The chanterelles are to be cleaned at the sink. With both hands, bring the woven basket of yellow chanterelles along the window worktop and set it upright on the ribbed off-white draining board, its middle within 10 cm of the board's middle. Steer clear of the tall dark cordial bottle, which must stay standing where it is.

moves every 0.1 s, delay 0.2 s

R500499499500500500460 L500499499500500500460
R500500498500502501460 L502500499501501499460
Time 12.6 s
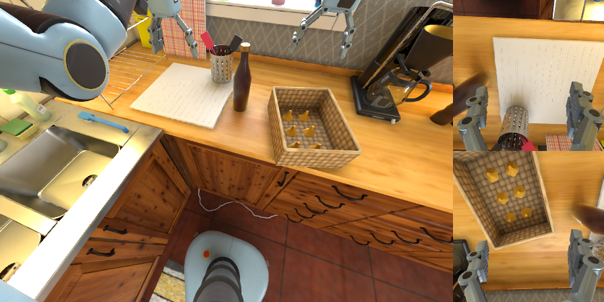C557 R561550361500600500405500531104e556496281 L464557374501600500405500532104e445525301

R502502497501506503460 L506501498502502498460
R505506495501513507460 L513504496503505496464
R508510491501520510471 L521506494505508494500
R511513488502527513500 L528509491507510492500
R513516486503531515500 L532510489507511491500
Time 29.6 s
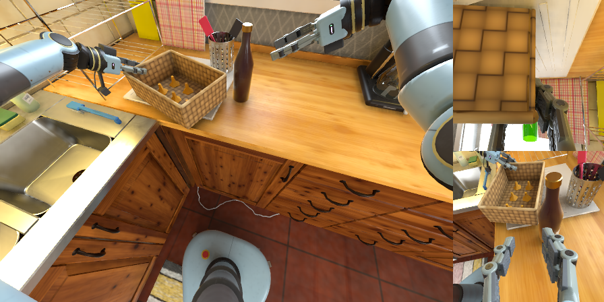C557 R534549359424557531544510590042e561524264 L420581397547557567419499559005e398529280

L508502522500495501500
L507502514
L503502506
L502502502
hold
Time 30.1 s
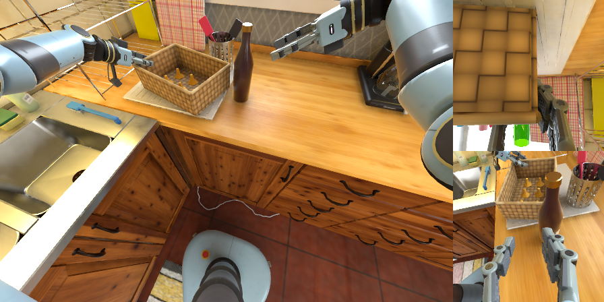C557 R534549359424557531544510590042e561524264 L423581409543557570416497554005e409525293

hold
L500500500500500500500
hold
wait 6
L500499499500500500536
hold
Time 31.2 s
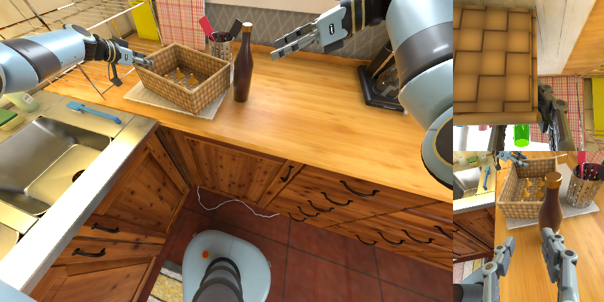C557 R534549359424557531543510590042e561524264 L423581409543557570416497554005e410525294

hold
L500499500
hold
hold
hold
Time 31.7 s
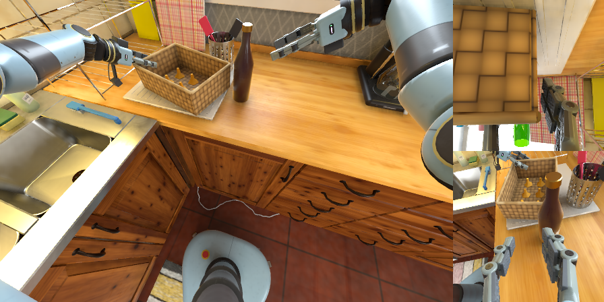C557 R534549359424557531543510590042e561524264 L423581409543557570416497554042e410525294

L499496498
L498491496500499500500
L495480492
L493470489
L492459487
L492454486
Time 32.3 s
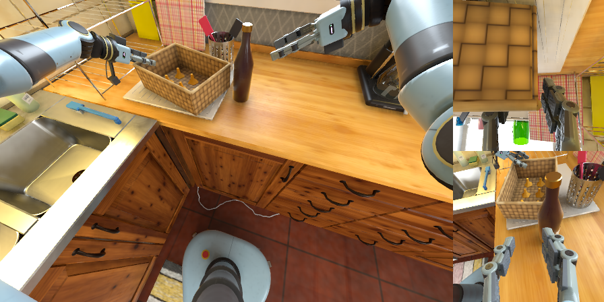C557 R534549359424557531543510590042e561524264 L422578408542557570415497553042e407526290

L493451486
L493452488
L495459491
L497469494
L499483496
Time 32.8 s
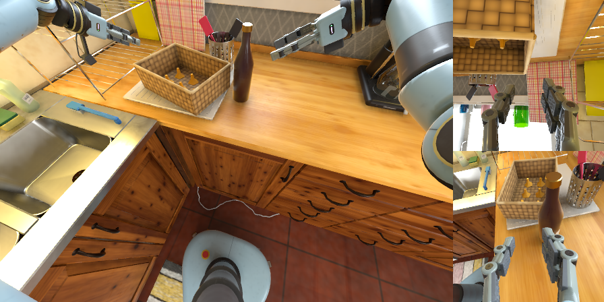C557 R534549359424557531543510590042e561524264 L418556401541557571415497552042e391523281

hold
hold
L500499500500500500500
L500499500
hold
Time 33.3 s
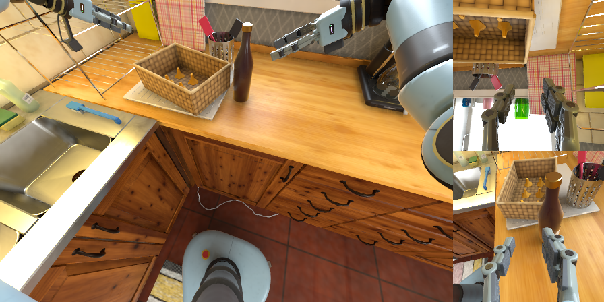C557 R534549359424557531543510590042e561524264 L417548400542557570415497553042e387519280

hold
hold
hold
hold
hold
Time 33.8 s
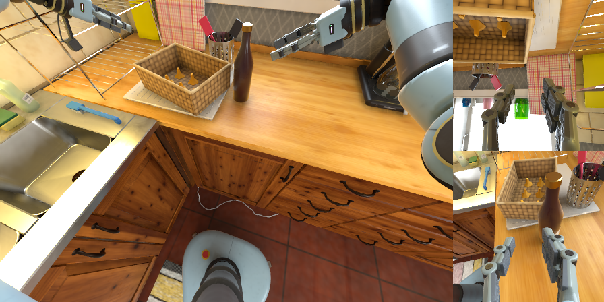C557 R534549359424557531543510590042e561524264 L417548400542557570415497553042e387519280

hold
hold
hold
hold
hold
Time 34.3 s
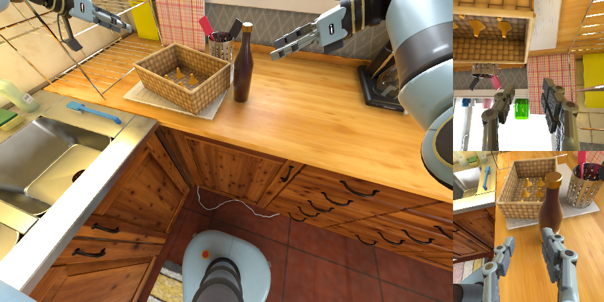C557 R534549359424557531543510590042e561524264 L417548400542557570415497553042e387519280

done
